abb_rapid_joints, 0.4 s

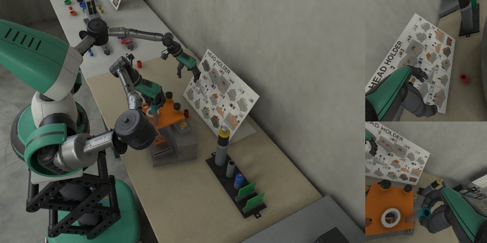R joints 124 20 -92 117 81 -101 111, 407 12 298, 2 -2 -100, 95 -32 2, 20, tips 15 29 124, 24 62 125, 5 65 126, -10 43 56, -22 42 51. L joints 109 53 -109 76 111 -46 -21, 633 278 173, 0 0 -100, -81 58 0, 68, tips 15 -5 124, 24 -89 126, 6 -88 126, -10 -40 66, -21 -38 59. Torso joints 242. Base. Camera 277 -881 1168, 18 65 -74, 96 -28 -1
T_ROB_R: MoveAbsJ [124.1,20.0,-92.5,116.5,80.6,-100.9,111.3], vmax, fine, tool0;
T_ROB_R: g_MoveTo 19.5;
T_ROB_R: Set_thumb [15.2,29.1,123.8];
T_ROB_R: Set_index [23.9,61.9,125.0];
T_ROB_R: Set_middle [4.9,65.4,125.6];
T_ROB_R: Set_ring [-10.3,42.9,56.1];
T_ROB_R: Set_little [-21.8,41.7,50.7];
T_ROB_L: MoveAbsJ [108.6,53.5,-109.1,75.9,111.4,-46.4,-20.5], vmax, fine, tool0;
T_ROB_L: g_MoveTo 68.4;
T_ROB_L: Set_thumb [14.9,-5.1,124.3];
T_ROB_L: Set_index [23.6,-88.6,125.7];
T_ROB_L: Set_middle [6.1,-88.4,125.5];
T_ROB_L: Set_ring [-9.6,-40.2,65.7];
T_ROB_L: Set_little [-21.3,-38.5,59.0];
Set_torso [241.9];
Set_base [0.0,0.0,0.0];

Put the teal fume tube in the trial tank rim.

T_ROB_R: MoveAbsJ [125.6,19.5,-95.2,117.3,80.7,-98.7,112.8], vmax, fine, tool0;
T_ROB_R: g_MoveTo 4.4;
T_ROB_R: Set_thumb [17.1,57.9,111.9];
T_ROB_R: Set_index [21.5,49.3,120.7];
T_ROB_R: Set_middle [5.6,47.2,117.4];
T_ROB_R: Set_ring [-10.7,42.4,55.8];
T_ROB_R: Set_little [-21.4,41.7,50.6];
T_ROB_L: MoveAbsJ [108.5,53.4,-109.1,75.9,111.5,-46.3,-20.6], vmax, fine, tool0;
T_ROB_L: g_MoveTo 68.1;
T_ROB_L: Set_thumb [14.9,-5.5,124.4];
T_ROB_L: Set_index [23.6,-88.5,125.7];
T_ROB_L: Set_middle [6.1,-88.8,124.8];
T_ROB_L: Set_ring [-9.7,-40.5,65.1];
T_ROB_L: Set_little [-21.1,-38.5,59.1];
Set_torso [242.8];
Set_base [0.1,0.0,0.0];
